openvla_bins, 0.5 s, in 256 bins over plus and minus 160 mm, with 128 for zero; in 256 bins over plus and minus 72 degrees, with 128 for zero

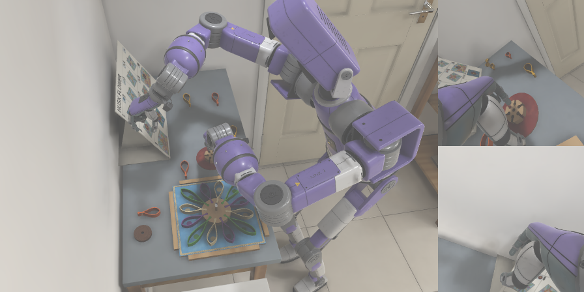R -239 -56 1257, 0 68 74, -100 -6 6, 22, tips 15 21 124, 15 73 125, 6 43 74, -10 40 66. L -9 29 1393, -4 69 73, 20 72 -67, 42, tips 15 -8 125, 15 -86 125, 6 -44 74, -10 -40 66. Base. Camera 1106, -1 -68 -74

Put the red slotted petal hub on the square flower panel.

128 128 128 128 128 128 58 128 128 128 128 128 128 128 128 128 128 128 128 117 116 150 129 133 128 112 128 128 128 128 128 128 128 128 128 128 128 128 128 128 128
